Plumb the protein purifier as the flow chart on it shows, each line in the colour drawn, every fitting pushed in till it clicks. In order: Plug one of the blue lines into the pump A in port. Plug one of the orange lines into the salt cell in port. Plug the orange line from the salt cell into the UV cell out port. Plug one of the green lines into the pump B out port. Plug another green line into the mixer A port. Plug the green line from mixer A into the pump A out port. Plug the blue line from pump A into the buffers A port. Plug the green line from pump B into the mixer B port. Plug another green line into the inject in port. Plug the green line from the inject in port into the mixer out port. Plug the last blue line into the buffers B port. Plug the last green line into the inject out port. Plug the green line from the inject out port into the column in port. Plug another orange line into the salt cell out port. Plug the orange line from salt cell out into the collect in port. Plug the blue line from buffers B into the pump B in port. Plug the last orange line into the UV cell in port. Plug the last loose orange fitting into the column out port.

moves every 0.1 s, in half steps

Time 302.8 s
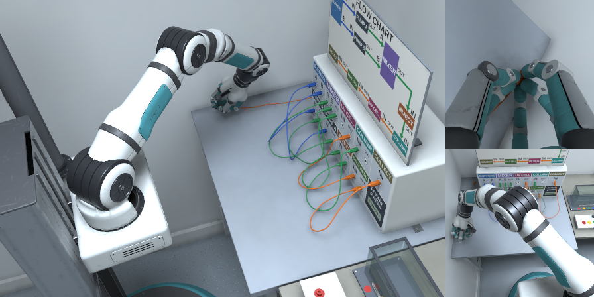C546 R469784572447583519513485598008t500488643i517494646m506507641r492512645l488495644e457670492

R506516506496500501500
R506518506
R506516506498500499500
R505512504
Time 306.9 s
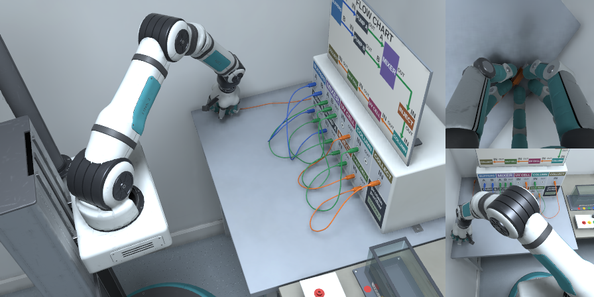C546 R469791575479593531516472595024t500480646i518496646m512516646r488516647l481494647e449660492

R489502496t500501500i500497501m499499500r501499500l502500500
R494502498498496512500i499499500r501499499l502500499
R499502497496490524500t500503498i494501497m496495497r504495497l507501497
R505502497494488530500t500504498i493502496m496494496r505494496l507501496
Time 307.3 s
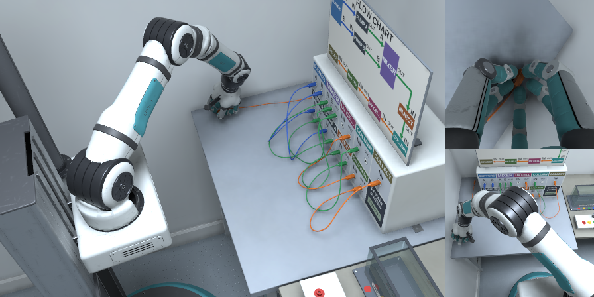C546 R468791575467590528515476596018t500482645i517495646m509514645r490514645l484495646e451663493

R505500497494488530500i493502496l507501497
R505496497496490530500t500503499i493502497m498496498r503495497l506502497
R504490495497490528500t500501500i494502497m499499500r502496498l505502498
R504490495498494518500t500502499i491502496m498498499r503495497l507503497
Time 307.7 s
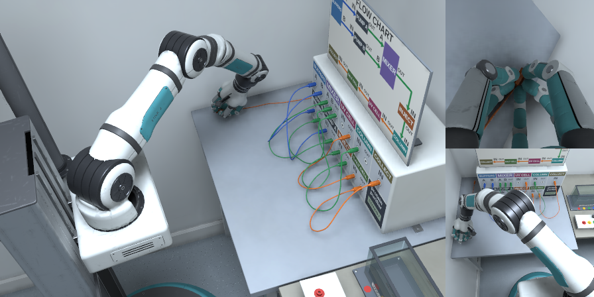C546 R469790574447582522512482598012t500486644i518495646m507510643r492512644l486495645e457674494

R500490494m498498499r504494497l507503496
R498486493t500502499i490502495
R501480492m499498499l507503496
R501472490i489503495m499498499
